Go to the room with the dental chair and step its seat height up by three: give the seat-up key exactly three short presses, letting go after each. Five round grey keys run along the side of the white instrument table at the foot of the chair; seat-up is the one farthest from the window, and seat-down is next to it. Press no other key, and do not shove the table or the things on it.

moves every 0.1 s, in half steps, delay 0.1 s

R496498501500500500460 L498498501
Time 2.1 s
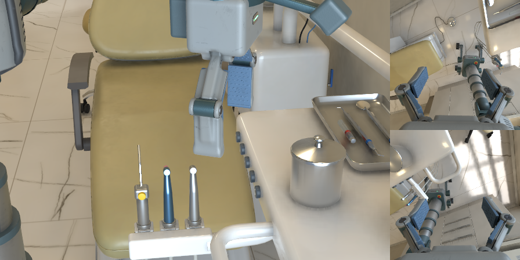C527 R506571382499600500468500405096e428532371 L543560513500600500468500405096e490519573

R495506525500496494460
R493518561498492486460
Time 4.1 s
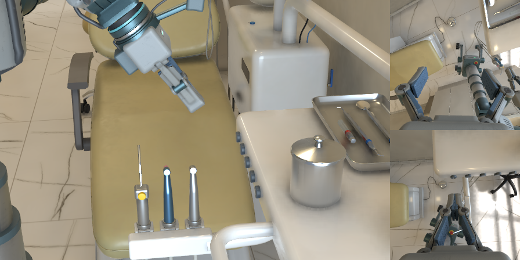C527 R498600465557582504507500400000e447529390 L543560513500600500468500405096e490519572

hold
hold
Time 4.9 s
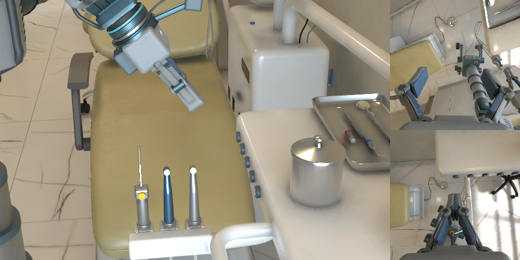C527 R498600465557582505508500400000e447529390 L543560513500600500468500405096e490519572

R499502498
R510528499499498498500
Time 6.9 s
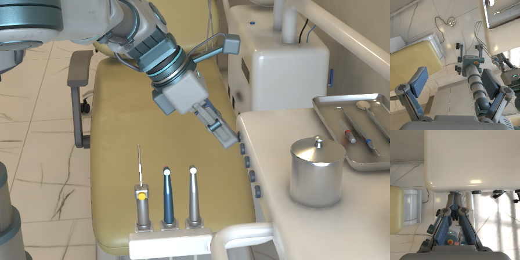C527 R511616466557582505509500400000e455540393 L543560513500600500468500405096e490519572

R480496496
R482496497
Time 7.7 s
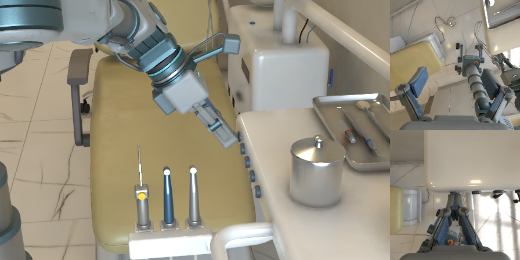C527 R511616466557582505509500400000e455540393 L543560513500600500468500405096e490519572

R473496496
R478498497
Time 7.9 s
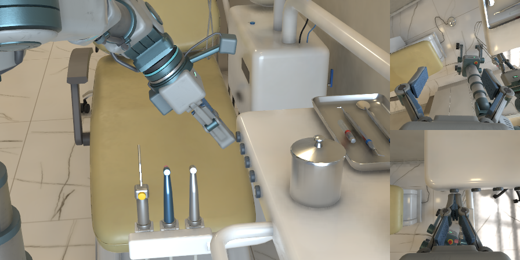C527 R508616465557582505509500400000e454540392 L543560513500600500468500405096e490519572

hold
hold
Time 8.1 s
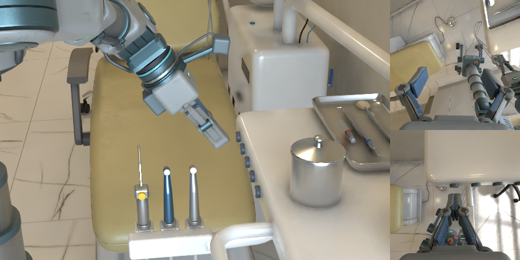C527 R507616465557582505509500400000e454540392 L543560513500600500468500405096e490519572

R497498499
R493494498500500500540
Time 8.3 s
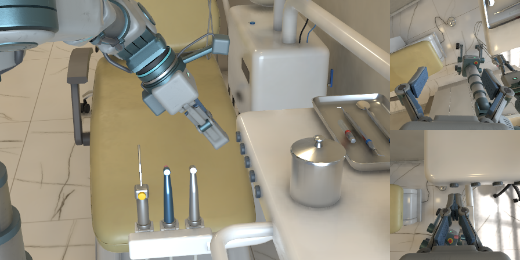C527 R507616465557582505509500400000e454540392 L543560513500600500468500405096e490519572

R473476496500500500540
R452452495500500500540
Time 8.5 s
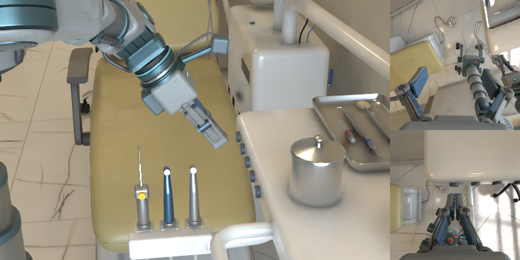C527 R505614465557582505509500400015e453539391 L543560513500600500468500405096e490519572

R446428495500500500540e464450487
R450410495500500500540e456440487
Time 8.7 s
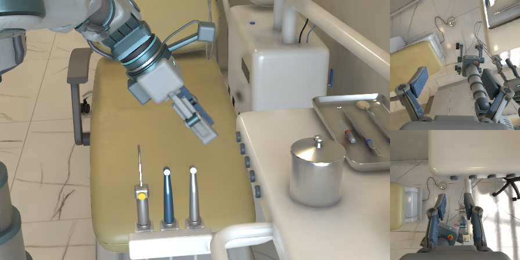C527 R499607464558582505509500400055e449533389 L543560513500600500468500405096e490519572

R461406496500500500540e454446488
R473412496500500500526e459456490
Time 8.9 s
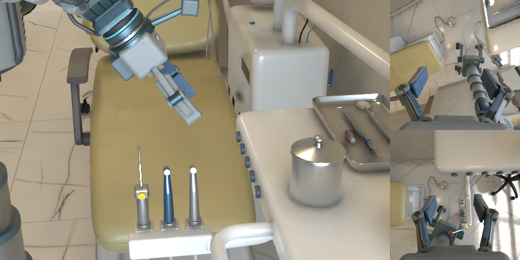C527 R495596464558581505509500400088e443527388 L543559513500600500468500405096e490519572

R484446497
R493480498
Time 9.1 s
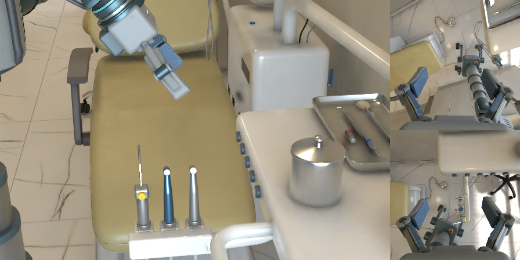C527 R493590464558581505509500400096e440523387 L543559513500600500468500405096e490519572

hold
hold
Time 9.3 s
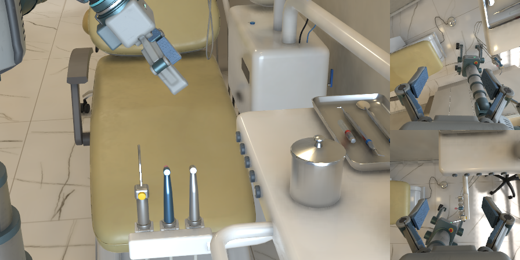C527 R493590464557582505509500400095e440523387 L543560513500600500468500405096e490519572

hold
hold
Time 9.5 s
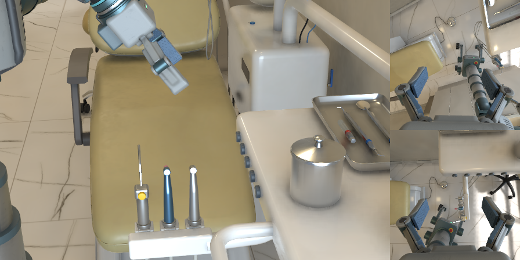C527 R493590464557582505509500400096e440523387 L543560513500600500468500405096e490519572

hold
hold
